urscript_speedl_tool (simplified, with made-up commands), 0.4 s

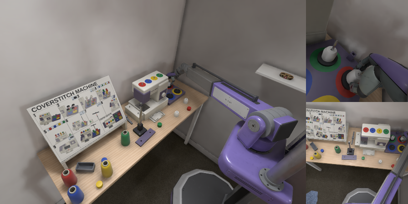R 219 851 1236, 0 100 0, -81 -1 58, 30, tips 15 24 122, 25 69 123, 6 69 122, -8 29 64, -17 31 56. Base. Camera 921, 6 66 75, 100 -8 0

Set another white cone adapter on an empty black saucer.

speedl(in_tool([0.000, -0.001, 0.008, 0.00, 0.00, 0.00]), a=5)
rq_move(162)
set_thumb([-0.003, -0.025, 0.006])
set_index([0.003, 0.016, 0.003])
set_middle([0.000, 0.013, 0.003])
set_ring([0.001, 0.000, 0.003])
set_little([-0.005, 0.000, -0.004])
set_base([0.000, 0.000, 0.000])
